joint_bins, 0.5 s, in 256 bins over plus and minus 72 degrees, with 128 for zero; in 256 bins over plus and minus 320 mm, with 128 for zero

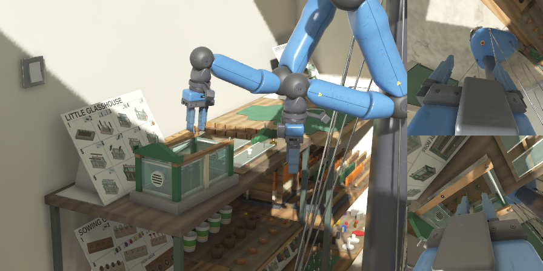R joints -31 22 92 -6 -111 82, 507 19 193, 9 -6 -99, -80 -60 -4, 32. L joints 15 -35 142 0 -107 -15, 211 251 155, 0 0 -100, 0 -100 0, 94. Torso joints 776. Base. Camera 337 1995 734, 7 -96 -28, -100 -7 1

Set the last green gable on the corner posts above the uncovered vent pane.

128 129 127 128 128 128 87 129 128 128 128 128 127 255 128 112 93 128
